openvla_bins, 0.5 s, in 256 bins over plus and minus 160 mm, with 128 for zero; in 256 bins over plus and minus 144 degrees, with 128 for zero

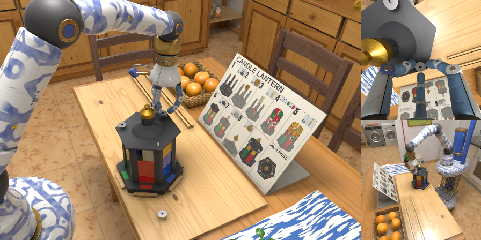R -53 -33 937, -9 84 53, 42 -45 78, 27, tips 0 -21 147, 19 11 146, -18 11 146. Base. Camera 763, 3 -79 -61

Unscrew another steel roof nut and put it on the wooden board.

128 128 128 123 172 156 48 128 128 128 128 128 128 128 128 128 128 128 128
